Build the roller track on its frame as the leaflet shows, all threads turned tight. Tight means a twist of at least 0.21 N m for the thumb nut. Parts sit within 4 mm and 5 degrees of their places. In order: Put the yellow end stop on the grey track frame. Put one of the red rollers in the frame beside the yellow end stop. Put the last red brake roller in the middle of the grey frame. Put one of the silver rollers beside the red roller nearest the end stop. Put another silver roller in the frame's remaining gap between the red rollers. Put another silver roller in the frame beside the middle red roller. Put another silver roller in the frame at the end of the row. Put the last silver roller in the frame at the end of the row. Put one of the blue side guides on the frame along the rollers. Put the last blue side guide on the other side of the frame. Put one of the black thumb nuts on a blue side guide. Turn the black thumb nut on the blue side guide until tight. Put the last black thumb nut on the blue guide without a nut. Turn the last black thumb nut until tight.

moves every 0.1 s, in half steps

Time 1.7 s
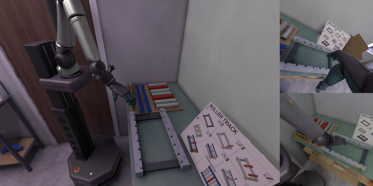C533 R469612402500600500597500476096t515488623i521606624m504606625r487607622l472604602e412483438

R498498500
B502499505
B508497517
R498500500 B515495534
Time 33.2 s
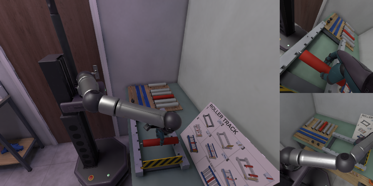C533 R518654366501599483487517598030t516525624i522570625m507570625r490543556l478542551e441586371

R489532418
R493538454496500499500
R495530483
hold
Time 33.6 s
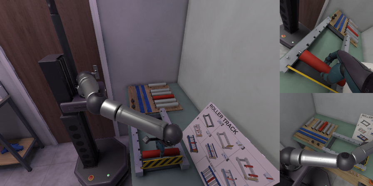C533 R517659355501598481487519597030t516525624i522570625m507570625r490543556l478542551e443590372

R498504501
hold
hold
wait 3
R497496505
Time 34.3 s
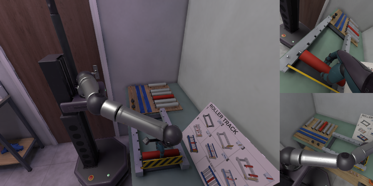C533 R517661355501598481487519597030t516525624i522570625m507570625r490543556l478542551e443591372

Rt502542481i499477492m498479491
hold
hold
hold
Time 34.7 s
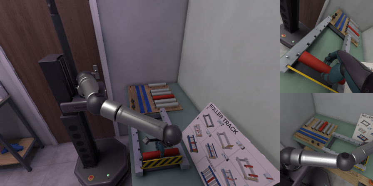C533 R517661355501598481487519597030t514525624i524570625m506570625r490543556l478542551e443590372

R496506501
R496518501498498499500
R494526502t506542481m499478491
R496526501
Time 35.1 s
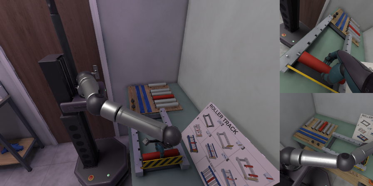C533 R516664355502598480487520597030t513525624i524570625m506570625r490543556l478542551e443591372

R496524501
R499522502
R499516502
hold
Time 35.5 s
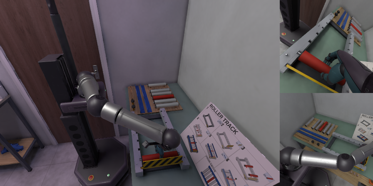C533 R516668355502598480487520597030t515525624i524570625m506570625r490543556l478542551e443593372

hold
R497496503500498500500
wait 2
R498498501t502523493i498489497m500489496
Rt499500500i500499500m500499500
Rt500498500i500502500m500502500
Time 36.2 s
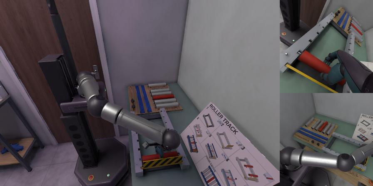C533 R516668355502598480486520597032t515523625i524571625m507571625r490543556l478542551e443594372

Rt500497500i500504500m500504500
Rt500497500
Rm500502500
Ri500498500m500498500r500500503l500500502
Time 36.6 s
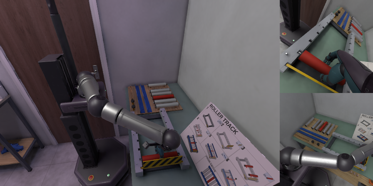C533 R516668355502598480486520597039t515520625i524574625m507574625r490543556l478542551e444594372

Rt500500499r500499504l501498505
R497486503t500501500r500496505l501497504
R499468502t500501500r500497504l501498504e493494498
R499440502r500499503e495478497
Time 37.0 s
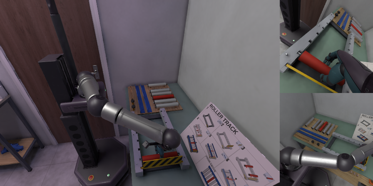C533 R516667355502598480486520597037t515520624i524572625m507572625r490540562l479539556e443593372

R499410504r500500502
R502392520502500499500t500497500i500503500m500503500r500500502l500500502
R506388550504500499500t500498500r500500502
R512410584506500500500m500503500l500500502
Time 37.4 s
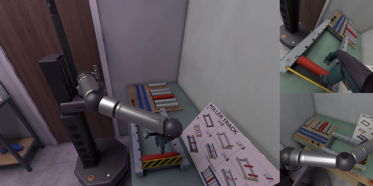C533 R517651358502598481486519597041t515519624i524574625m507574625r490540565l479539559e441585372

R517440610507500502500r500501501e493464504
R520468627509500502500e499480504
R521486638511502501500r500500501e507490504
R521494640511502501500e510494507
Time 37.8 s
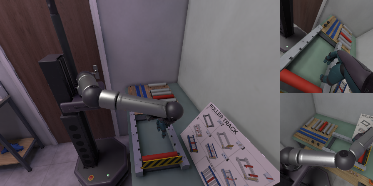C533 R520644377501599485486515598042t515518624i524575625m507576625r490540566l479539560e441580372

R522496641511500501500e515498510
R521498640511500501500e525500514
R522498641511500501500e530502516
R522498641511500501500e533504520
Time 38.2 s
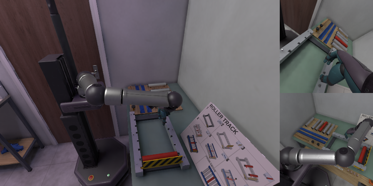C533 R524644401501600490486510599042t515518624i524575625m507576625r490540566l479539560e444579374

R521498640511500501500e538506522
R519498640511500501500e541508526
R521498640511500501500e544510529
R521498640511502501500
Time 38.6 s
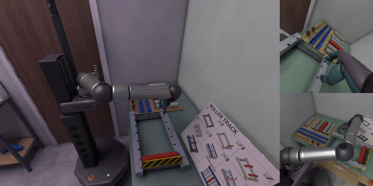C533 R528644424500600496486504599042t515518624i524575625m507576625r490540566l479539560e451580379

R522498641510500499500
R522498641510500499500
R521500640510500499500
R521500640511500501500e557514552
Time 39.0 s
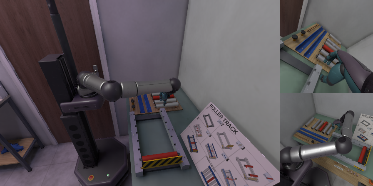C533 R532644447499600502486498599042t515518624i524575625m507576625r490540566l479539560e460581385

R521500640511502501500e558518556
R521498640511502501500e556522559
R521498640511500501500
R521500638510500499500
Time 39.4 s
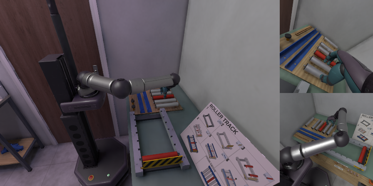C533 R536644470498600507487492599042t515518624i524575625m507576625r490540566l479539560e469584395

R521502638510500499500
R520514636508500500500
R520534627509500502500e551542583
R517560610508500500500
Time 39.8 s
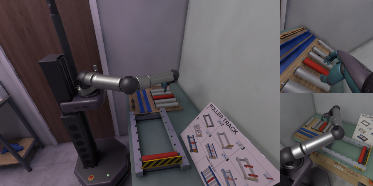C533 R540646493498599512487487598042t515518624i524575625m507576625r490540566l479539560e478587408

R511588582506502500500
R506596550
R501588525
R501562510
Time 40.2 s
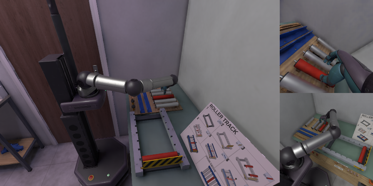C533 R542661504497599515487485598042t515518624i524575625m507576625r490540566l479539560e482597416

hold
R498512501
hold
hold
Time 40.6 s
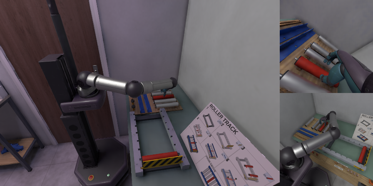C533 R542665504498599515487485598042t515518624i524575625m507576625r490540566l479539560e482599417

hold
hold
hold
R499498496
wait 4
